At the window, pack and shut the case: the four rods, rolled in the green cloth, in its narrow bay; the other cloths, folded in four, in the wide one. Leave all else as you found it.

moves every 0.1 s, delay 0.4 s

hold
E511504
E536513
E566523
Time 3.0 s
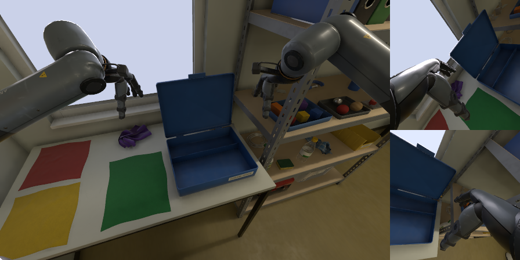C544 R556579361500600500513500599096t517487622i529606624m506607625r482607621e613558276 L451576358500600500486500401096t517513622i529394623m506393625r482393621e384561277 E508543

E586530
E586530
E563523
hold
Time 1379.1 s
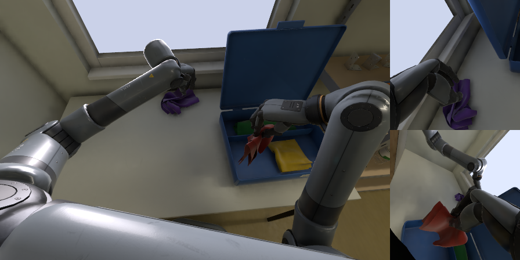C557 R547601311486599507415485551000t516535624i524551625m506552625r487547621e566622241 L494619378500600500449500414024t517473623i525433624m506433624r486432621e415591298 E510556

hold
hold
hold
R500500500500498500500e504500499
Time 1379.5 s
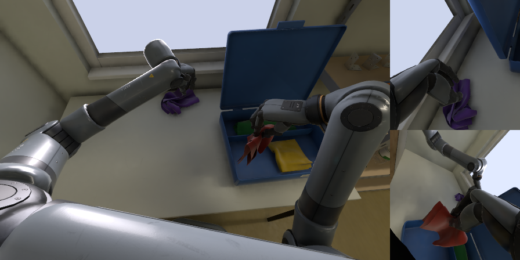C557 R547601311486599507415485551000t516535624i524551625m506552625r487547621e567622241 L494619378500600500449500414024t517473623i525433624m506433624r486432621e415591298 E510556

R500500500501497501500e509499499
R501501500501495501500e511499499
R501502500501493501500e512498500
R500502500501491502500e515497499
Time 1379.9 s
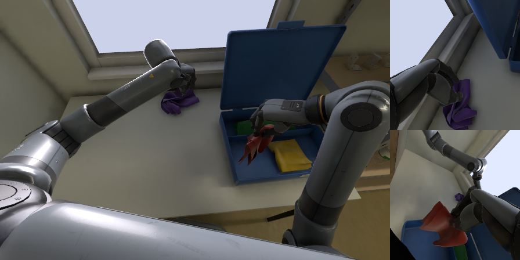C557 R547601311486599507415485550000t516535624i524551625m506552625r487547621e567622241 L494619378500600500449500414024t517473623i525433624m506433624r486432621e415591298 E510556

R499503500501489502500e519496498
R500504500501489502500e521495498
R501504500501489502500e521494498
R500504500501490502500e521493498
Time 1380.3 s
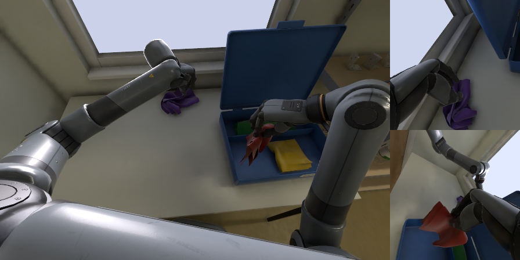C557 R547601311484599507411483542000t516535624i524551625m506552625r487547621e571622241 L494619378500600500449500414024t517473623i525433624m506433624r486432621e415591298 E510556

R500504500501490503500e521493498
R500505500501489503500e521492499
R500506500501489503500e520491500
R500506500501490503500e519491500
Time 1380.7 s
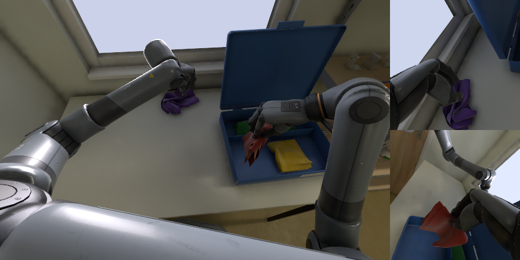C557 R547603311480598505406480527000t516535624i524551625m506552625r487547621e580620240 L494619378500600500449500414024t517473623i525433624m506433624r486432621e415591298 E510556

R500506500500490503500e518490501
R500506500500489503500e518489502
R500507500500489503500e517488503
R499508500500490503500e516489503
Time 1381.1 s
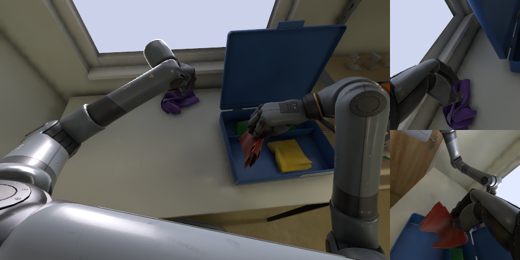C557 R547605311476597503404476511000t516535624i524551625m506552625r487547621e589616240 L494619378500600500449500414024t517473623i525433624m506433624r486432621e415591298 E510556

R499509500500490503500e515488503
R498511500500490503500e514489504
R498513499500491503500e512490503
R496513499500493503500e506495502
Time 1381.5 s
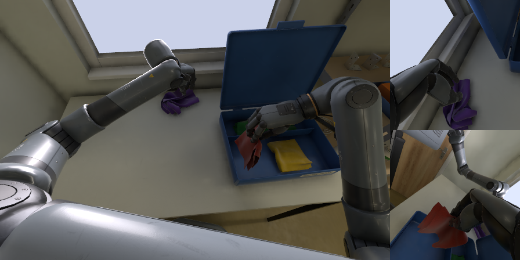C557 R546608311472596499404472497000t516535624i524551625m506552625r487547621e596611241 L494619378500600500449500414024t517473623i525433624m506433624r486432621e415591298 E510556

R494511499500495502500
R495508499
R496505499500499500500
R498503499500499500500
